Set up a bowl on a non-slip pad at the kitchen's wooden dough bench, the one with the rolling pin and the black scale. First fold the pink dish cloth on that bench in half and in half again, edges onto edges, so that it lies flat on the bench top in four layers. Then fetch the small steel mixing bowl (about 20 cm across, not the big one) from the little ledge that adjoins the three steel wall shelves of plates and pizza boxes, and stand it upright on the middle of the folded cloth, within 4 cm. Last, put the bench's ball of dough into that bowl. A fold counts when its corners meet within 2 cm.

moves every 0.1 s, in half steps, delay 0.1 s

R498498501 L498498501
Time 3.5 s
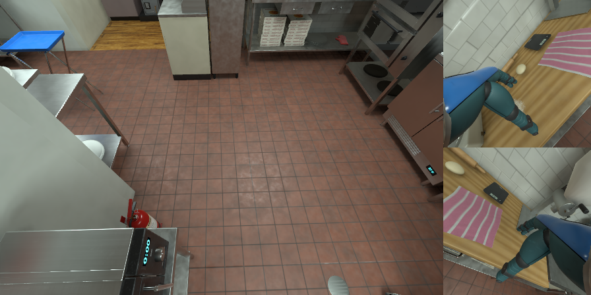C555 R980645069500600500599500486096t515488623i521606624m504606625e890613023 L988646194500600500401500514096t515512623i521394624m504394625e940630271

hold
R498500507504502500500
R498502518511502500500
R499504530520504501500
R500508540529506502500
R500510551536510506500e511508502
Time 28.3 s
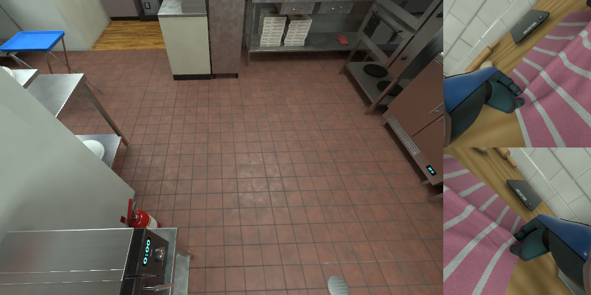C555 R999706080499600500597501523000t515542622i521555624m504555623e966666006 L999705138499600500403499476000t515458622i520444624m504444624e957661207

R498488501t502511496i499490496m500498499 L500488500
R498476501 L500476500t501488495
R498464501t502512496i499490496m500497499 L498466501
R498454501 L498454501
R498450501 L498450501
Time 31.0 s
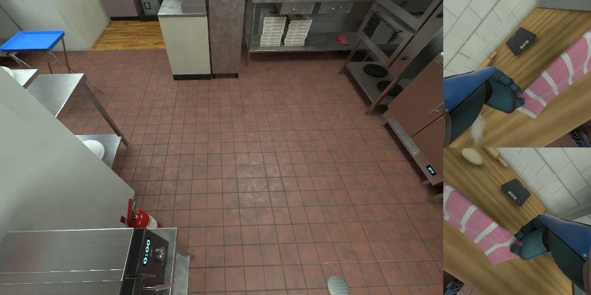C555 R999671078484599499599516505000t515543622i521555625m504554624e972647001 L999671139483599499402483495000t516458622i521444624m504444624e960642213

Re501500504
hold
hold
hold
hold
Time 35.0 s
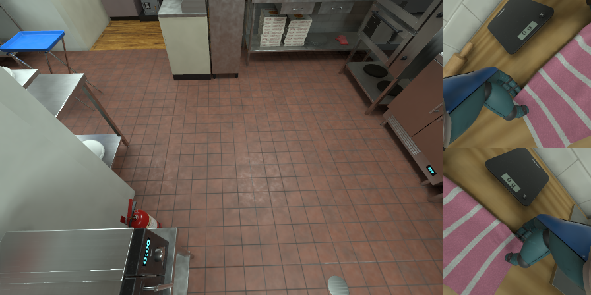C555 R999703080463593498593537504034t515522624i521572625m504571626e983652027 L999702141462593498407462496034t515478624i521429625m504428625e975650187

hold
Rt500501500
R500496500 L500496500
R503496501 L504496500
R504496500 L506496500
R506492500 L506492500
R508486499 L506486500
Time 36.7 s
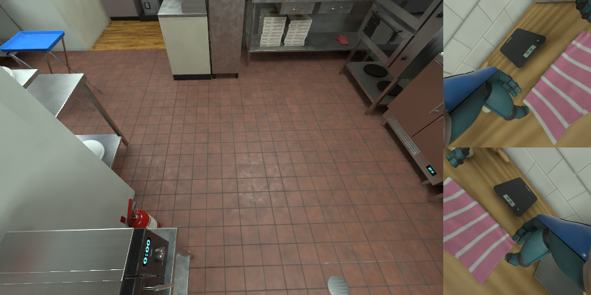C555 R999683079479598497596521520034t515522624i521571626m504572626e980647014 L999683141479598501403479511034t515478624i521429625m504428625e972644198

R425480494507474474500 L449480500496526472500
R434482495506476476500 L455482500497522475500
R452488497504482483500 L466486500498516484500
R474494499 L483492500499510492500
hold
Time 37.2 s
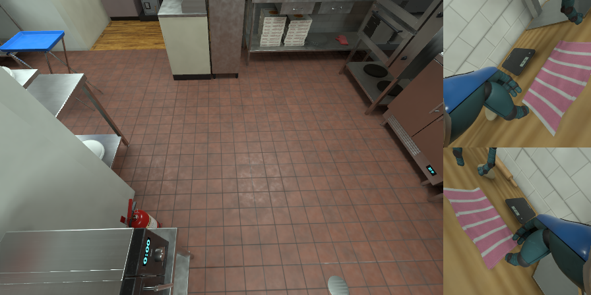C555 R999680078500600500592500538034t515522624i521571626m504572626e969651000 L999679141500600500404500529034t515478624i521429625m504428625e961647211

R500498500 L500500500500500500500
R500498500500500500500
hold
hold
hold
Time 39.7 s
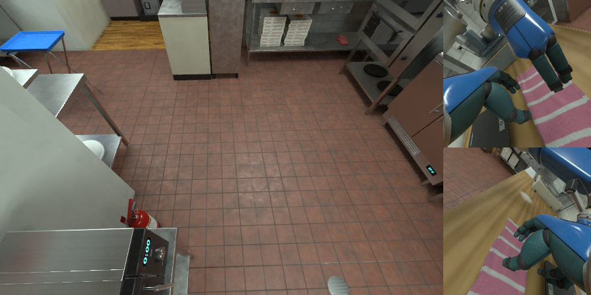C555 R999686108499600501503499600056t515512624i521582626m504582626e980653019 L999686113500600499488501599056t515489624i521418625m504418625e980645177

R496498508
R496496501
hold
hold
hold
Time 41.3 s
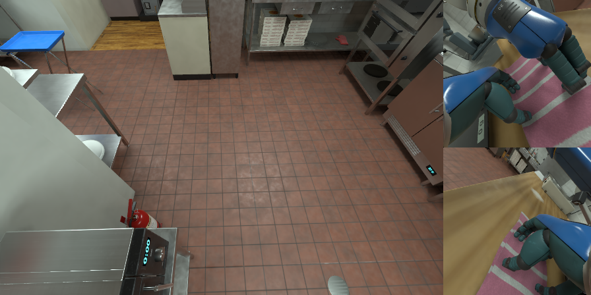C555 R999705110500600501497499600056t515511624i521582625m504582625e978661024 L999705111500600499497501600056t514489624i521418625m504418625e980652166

Rm501500500
hold
Ri500501500 Lt501499501
Rt500513500i500488500m500488500 Lt501487500i500512500m500512500
Rt500512500
Rt500512500i500488500m500488500 Li500512500m500512500
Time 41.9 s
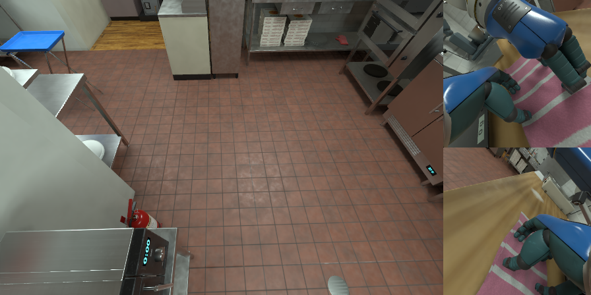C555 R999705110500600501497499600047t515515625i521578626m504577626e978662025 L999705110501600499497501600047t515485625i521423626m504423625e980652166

R499506498t501504500 Lt500496500m500505500
Rt501503500 Lt500498500m500503500
Rt501504500i500498500 L499504503t500498500
Rt501504499i500496499m500498499 Lt500496500
Rt501511498i500491498m500495499 Lt500494499i500505499m500502500
Rt502517496i500487497m500493498 Lt501487498i500510498m500504499
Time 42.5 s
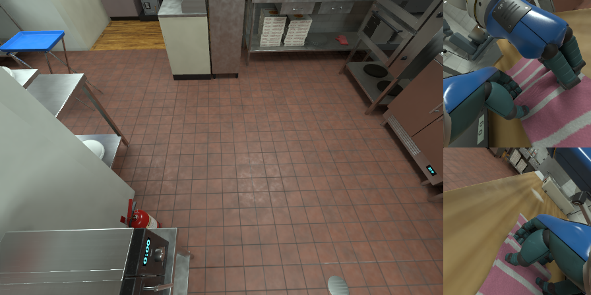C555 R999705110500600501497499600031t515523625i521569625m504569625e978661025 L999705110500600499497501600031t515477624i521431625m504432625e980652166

Rt501514497i500491498 Lt502483496i500513497m500507498
Rt501507498 Lt501488497i500509498m500505499
Rt500499501i500500501m500499501 Lt500496499i500504500m500503500
Rt499495502i500502501 Lt499503501i500500501
Rt499494502 Lt499506502i500498501m500500501
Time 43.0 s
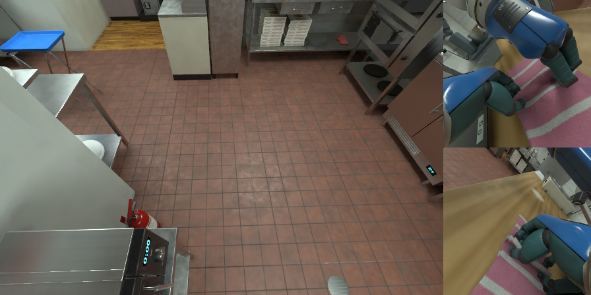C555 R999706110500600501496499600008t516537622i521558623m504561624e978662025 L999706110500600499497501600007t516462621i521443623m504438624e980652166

Ri500502502m500499501 Li500498501
Lm500501501
Rt500496501i500502501 Lt500503501i500498501
Ri500502500 Lt500503501m500500501
Rt500498501
Ri500501501
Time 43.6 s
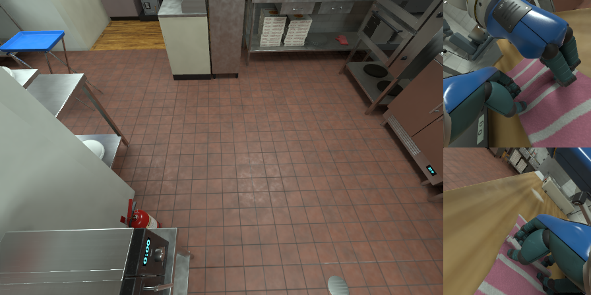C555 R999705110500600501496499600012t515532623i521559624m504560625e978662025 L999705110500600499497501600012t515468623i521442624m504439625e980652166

Ri500501501 Lt500502501
Rt500499500m500499500 Lt500500501m500501500
Rt500505499i500497499m500497499 Lt501495499i500503500m500502500
Rt501511497i500493498m500495499 Lt501488497i500507498m500504499
Rt501515496i500491497m500495498 Lt502484495i500510497m500506498
Ri500492497m500496498 Li500509497
Rt501510497i499493498m500497499 Lm500504499
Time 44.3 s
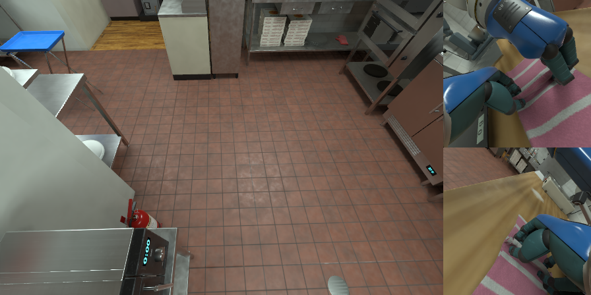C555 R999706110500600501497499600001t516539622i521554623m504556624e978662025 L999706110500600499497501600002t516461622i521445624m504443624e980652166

Lt501490496i499508497
Rt501510497m500497500 Lt501489496i499508497m500503499
Rt502511496i500492497 Li499509497m500503499
Rt502512496m500497499
Ri500491497m500496499 Lt501488496m500503499
Lm500503499
hold
Rt502513496i499490497 Li499510497m500504499
Rt502514495
Rm500496498 Lt501487495
Ri499490496 Lt501486495i500510496
Rt502515495 Lm501504499
L499502503
R499502498 L499500503t501485495i499510496
R501498497i500489496m501496499 L499496503i499511496
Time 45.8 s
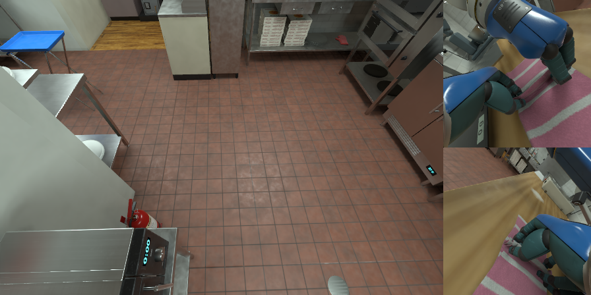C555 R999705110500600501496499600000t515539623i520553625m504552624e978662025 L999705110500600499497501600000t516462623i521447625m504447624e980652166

R499494498t502515494 L499492503
R499486498m500495498e505488496 L498484501m500504498e505486502
R497474499t502516494m500495498 L498472501t501484494
R497458499i498489495 L496458501i499512495m500504498
R496448500 L496448500
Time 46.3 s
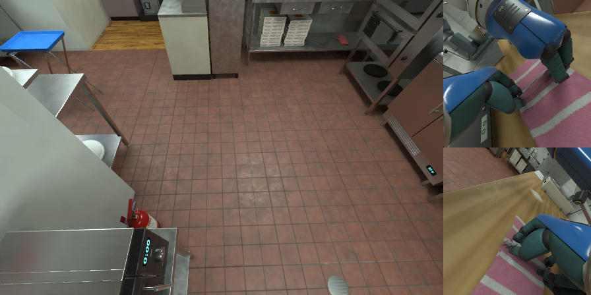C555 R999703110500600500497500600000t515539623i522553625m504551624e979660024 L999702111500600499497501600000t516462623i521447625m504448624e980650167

R496454501 L496454501
R498474501 L496472501
R498490501
hold
hold
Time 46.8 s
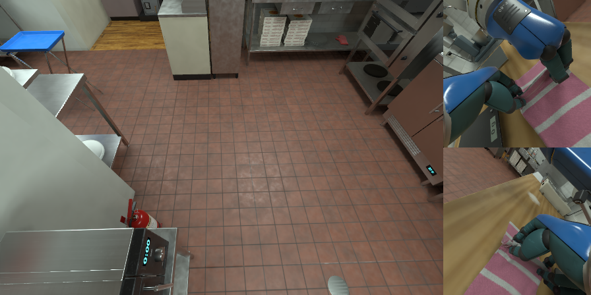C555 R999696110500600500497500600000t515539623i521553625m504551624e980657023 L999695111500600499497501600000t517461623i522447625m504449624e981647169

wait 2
R498482484494500500500 L498482484491500499500
R498466467485500499500 L500466466483500500500
R500448449476500498500 L500450449474500499500
R499442441470500499500 L498442439470500499500
R501436435468500499500 L499438434465498498500
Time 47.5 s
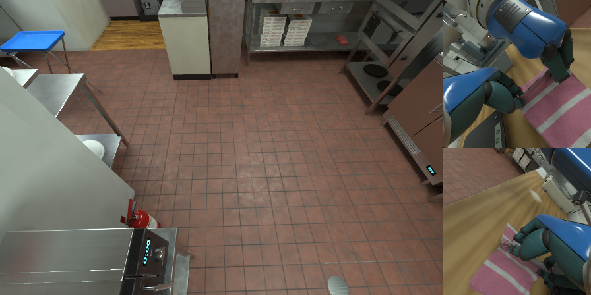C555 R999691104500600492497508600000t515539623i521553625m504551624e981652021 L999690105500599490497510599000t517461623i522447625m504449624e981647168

R501436434466498500500 L500436432465498498500
R501438435466498500500 L501438434465498498500
R501442440468498499500 L500442438467500497500
R500450449474500499500 L498450449471500498500
R498460460480500499500 L498460460478500498500
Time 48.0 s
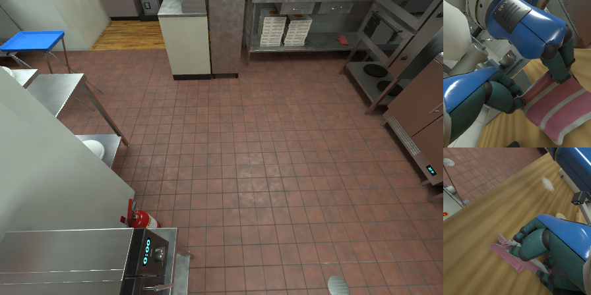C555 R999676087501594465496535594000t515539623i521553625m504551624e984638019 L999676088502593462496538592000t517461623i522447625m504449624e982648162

R498476477 L499476479487498499500
R499490492494500500500 L497490493
R498496501
hold
hold
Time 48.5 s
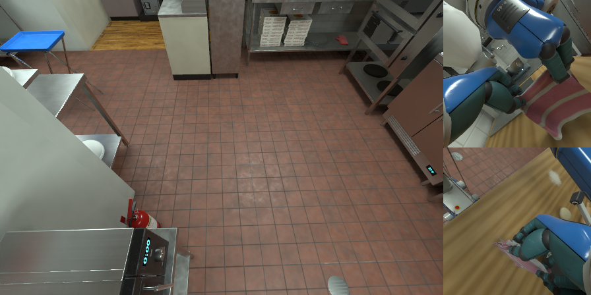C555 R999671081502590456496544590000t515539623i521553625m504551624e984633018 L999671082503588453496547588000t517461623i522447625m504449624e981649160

hold
hold
R496498501
L494496502
hold
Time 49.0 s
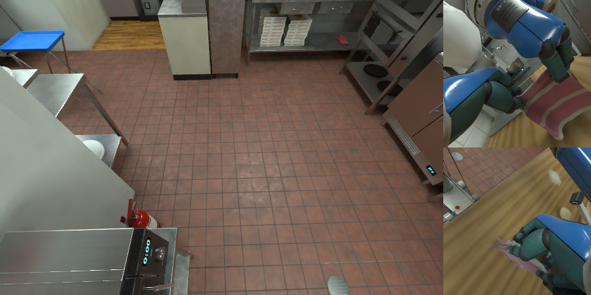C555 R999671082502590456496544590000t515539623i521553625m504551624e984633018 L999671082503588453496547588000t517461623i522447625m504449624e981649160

hold
hold
hold
hold
hold
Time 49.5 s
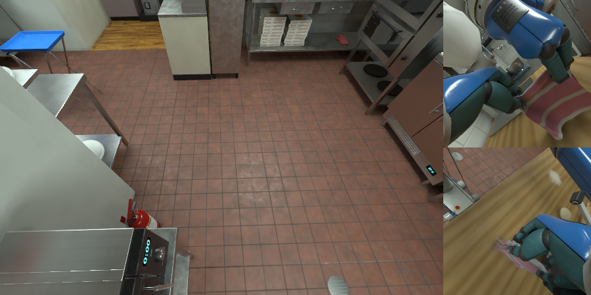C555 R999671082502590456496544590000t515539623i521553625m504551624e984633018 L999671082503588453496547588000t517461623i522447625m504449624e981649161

hold
hold
hold
hold
hold
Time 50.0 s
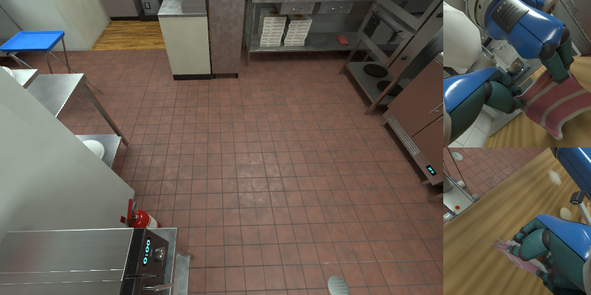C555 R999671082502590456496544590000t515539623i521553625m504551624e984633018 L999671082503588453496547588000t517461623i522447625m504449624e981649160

hold
hold
hold
hold
hold
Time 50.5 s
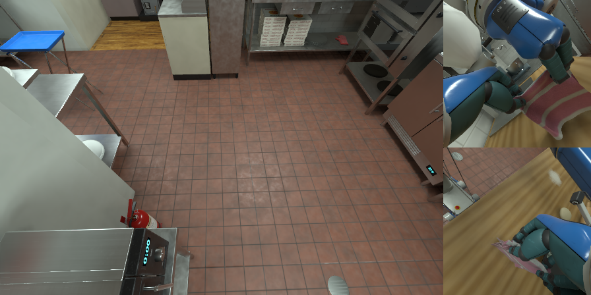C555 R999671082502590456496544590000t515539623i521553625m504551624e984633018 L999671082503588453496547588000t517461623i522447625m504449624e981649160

hold
hold
R497524514 L496524512
R495550527 L497550525
R495564544502500499500e506528528 L495566544e494524519
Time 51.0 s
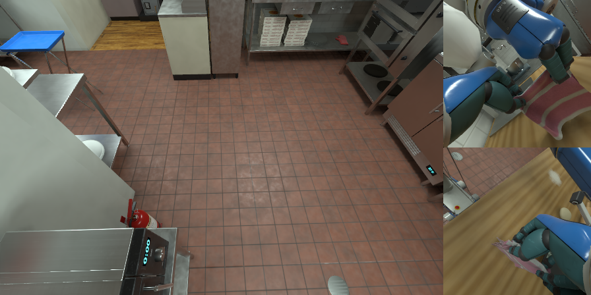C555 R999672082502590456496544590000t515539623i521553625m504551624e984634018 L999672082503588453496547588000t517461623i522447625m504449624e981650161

R497556559 L497556559502500499500e493520528
R495538572504500499500 L494538575504500500500
R492518582506500500500 L490516583506502500500
R492504586508500499500 L491504589506500500500
R493500588506500500500 L493500588506500500500
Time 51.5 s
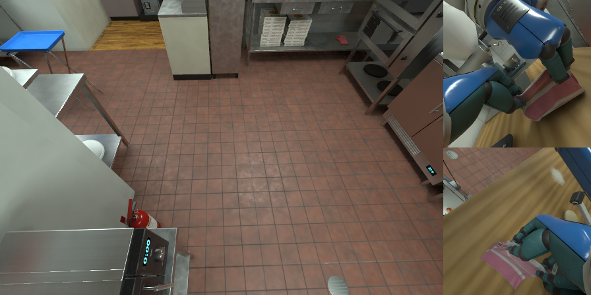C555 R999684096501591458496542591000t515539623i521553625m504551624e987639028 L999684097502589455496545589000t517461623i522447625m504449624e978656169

R493500588506500500500 L494500586507500502500
R492502586508498499500 L494502586507500502500
R493512584511500500500 L493512584511500500500
R494522579513500500500 L494522579513500501500
R493536573517500500500 L493534573517500500500
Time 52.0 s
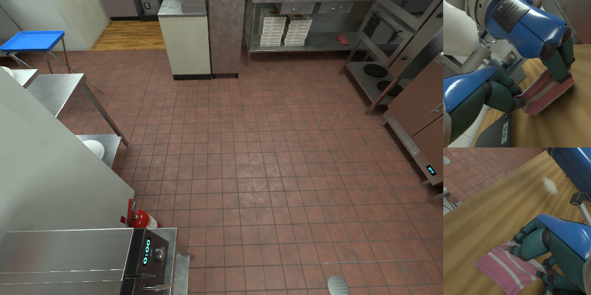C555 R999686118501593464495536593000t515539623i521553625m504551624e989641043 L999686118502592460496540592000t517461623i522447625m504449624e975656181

R494546564519500499500 L493546567520500501500e497492520
R495550560522500500500 L494550562520500501500
R496548557521500499500 L497548559520500501500
R495542549517500500500 L496542551517500500500
R495532538513500500500 L494530536513502501500
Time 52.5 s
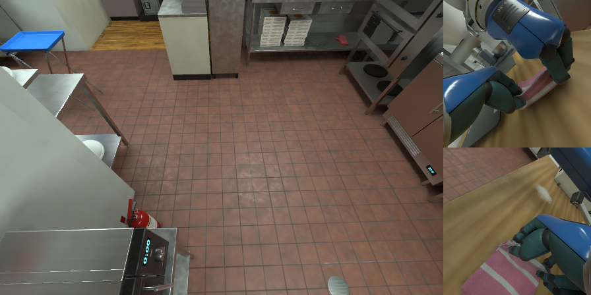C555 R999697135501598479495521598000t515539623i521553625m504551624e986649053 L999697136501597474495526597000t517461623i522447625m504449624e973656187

R495516521 L495516521509500501500
hold
R499496496502500499500
R499496496
hold
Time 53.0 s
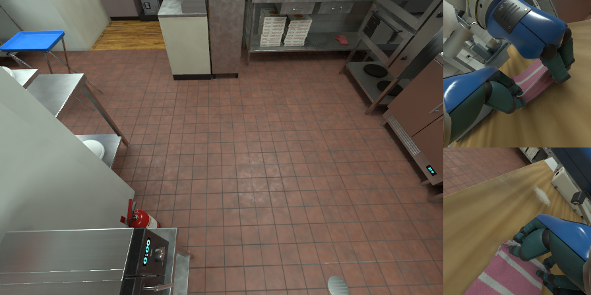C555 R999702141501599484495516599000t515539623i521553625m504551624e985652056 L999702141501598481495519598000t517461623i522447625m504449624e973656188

hold
hold
R499496496 L498496494
hold
L498496494
R497496497 L499496496
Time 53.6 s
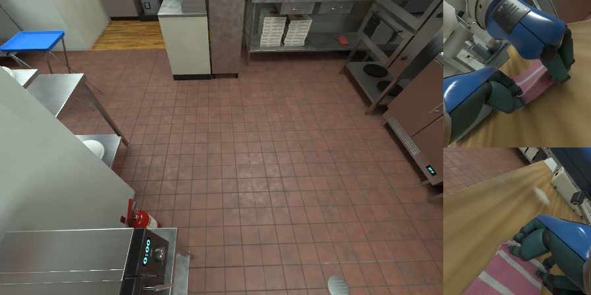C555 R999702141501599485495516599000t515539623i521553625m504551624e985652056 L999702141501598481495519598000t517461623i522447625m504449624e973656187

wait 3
Rt502513495i500491496m500498498 Lt500487495i498509496m500501499
Rt501501498i500502499m500507500 Lt499499499i499499499m500493501
Rt501488501i500514501m500515501 Lt499512500i499486500m500484501
Rt500483501i500518501m500515501 Lt499517501i500483500m500481501
Rt500482502i500517501m500515501 Lt499517501i500483500
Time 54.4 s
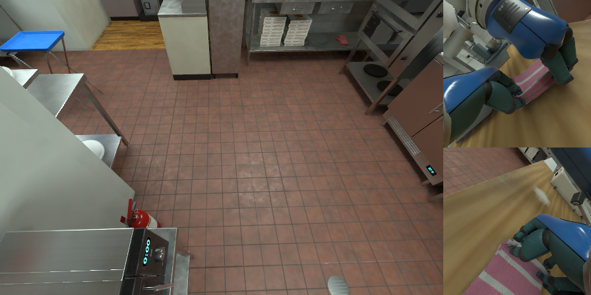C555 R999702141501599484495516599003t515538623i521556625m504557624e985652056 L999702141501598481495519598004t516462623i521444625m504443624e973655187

Rt500490501i500508500 Lt500509501i500492500m500493501
Rt500497500
Rm500501500
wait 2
R497498499 L497496499
R498498501 L496496501
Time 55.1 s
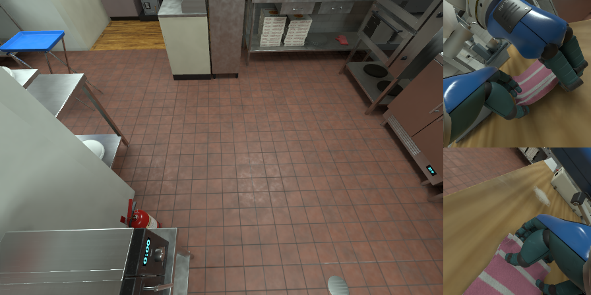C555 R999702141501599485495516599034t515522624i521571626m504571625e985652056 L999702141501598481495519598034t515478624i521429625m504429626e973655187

R497496503 L497496503
R498494505 L496496506
R498492505 L496490506
R498486505 L496484508
R496476506e505482509 L496474508
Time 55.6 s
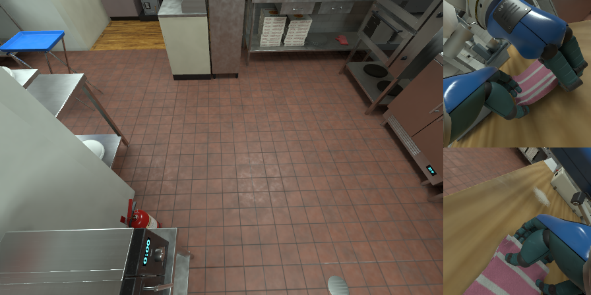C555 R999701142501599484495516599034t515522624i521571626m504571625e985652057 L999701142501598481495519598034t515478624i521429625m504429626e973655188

R496462506 L496462506
R498444501 L496444506
R500424494 L494422507
R505424479502506499500 L492422507500492500500
R509442460504516499500 L491442510503476503500
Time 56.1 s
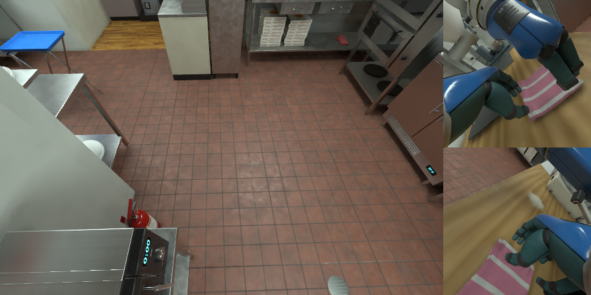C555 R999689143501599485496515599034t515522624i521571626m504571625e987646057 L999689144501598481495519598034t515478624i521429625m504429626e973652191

R515464443506526498500 L490468512506464504500e472496551
R516478434506530500500 L489480515508458505500
R518482429508532499500 L487482518508458504500
R518482429507532497500 L486482520508458504500
R518484429506530498500e490502429 L487482522508458504500
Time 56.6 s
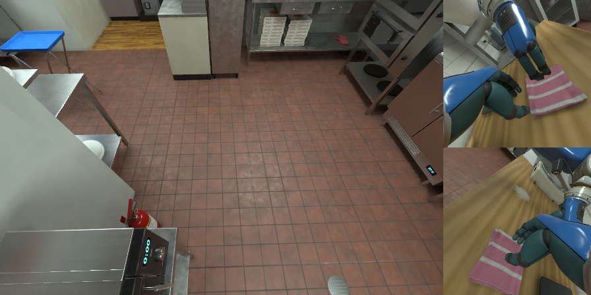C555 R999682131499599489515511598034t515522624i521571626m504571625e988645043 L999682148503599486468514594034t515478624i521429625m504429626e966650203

R518484429506530498500e490498433 L487482522508458505500
R518482429506530498500 L487482522506458504500
R518484429507530497500 L486482520506458504500
R518482429508530499500 L486482520508458504500
R518482429506530500500 L488482519508458505500
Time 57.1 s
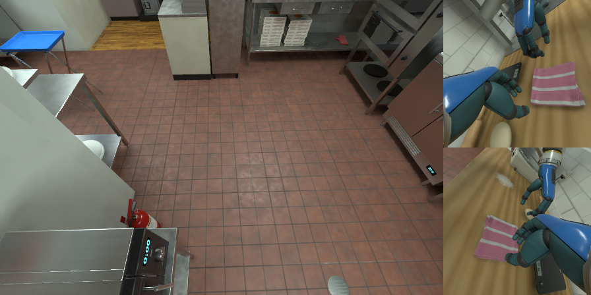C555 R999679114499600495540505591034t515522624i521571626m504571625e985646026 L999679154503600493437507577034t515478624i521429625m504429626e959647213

R516482434506530498500 L488482519508460505500
R514486441506526498500 L489484517506464504500
R511490455504520499500 L492488514505474502500
hold
R500496494
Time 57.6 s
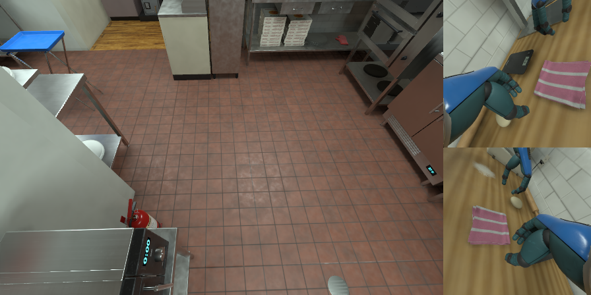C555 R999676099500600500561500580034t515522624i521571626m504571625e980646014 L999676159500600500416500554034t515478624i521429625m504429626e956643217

L498498501500500500500
hold
R497492499t500494500i500506500m500506500 L497492499
R497468499t500487500i500513500m500513500 L497466499
R499438498 L497436499
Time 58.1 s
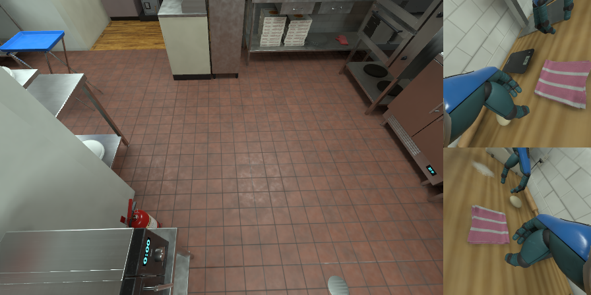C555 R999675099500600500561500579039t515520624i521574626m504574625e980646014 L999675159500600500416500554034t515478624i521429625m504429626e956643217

R503416501502500499500 L498416505499494498500
R505410502503500497500 L497416514500488496500
R510422503505500496500 L495430521501478491500
R512436504509500495500 L495444526501468487500
R515448505510500492500 L495458527503464486500
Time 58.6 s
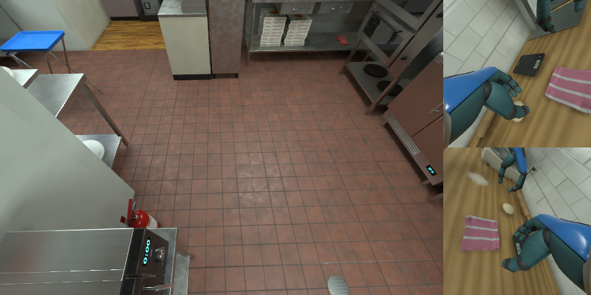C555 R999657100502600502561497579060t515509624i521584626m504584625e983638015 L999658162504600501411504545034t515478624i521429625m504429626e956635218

R519450506510500492500 L497460531503462486500
R519450506508500493500 L497460531503462486500
R519450506508500493500 L497460531503462484500e487478511
R519450506510500492500 L495460532503462484500
R519450506510500492500 L495462532503462484500
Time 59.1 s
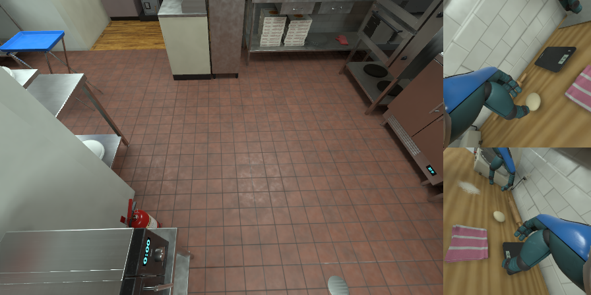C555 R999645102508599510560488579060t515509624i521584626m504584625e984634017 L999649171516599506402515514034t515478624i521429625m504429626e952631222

R519448506510500492500 L497460531503462486500
R519448506510500492500e506478511 L497460531503462486500
R519450506511500494500 L497462531503462486500
R518452504511500494500 L497462531503462486500
R517450504508500493500 L497460531505462485500
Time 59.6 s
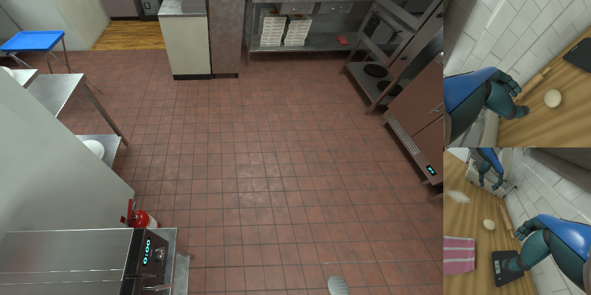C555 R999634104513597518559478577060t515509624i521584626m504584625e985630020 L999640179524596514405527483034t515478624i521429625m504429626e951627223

R518450504508500493500 L497460531505462485500
R519448506510500492500 L497462531503462484500
R519450506510502492500 L499462530503462484500
R517450506510500492500 L499462530503462486500
R517450506510500492500 L498460529503462486500
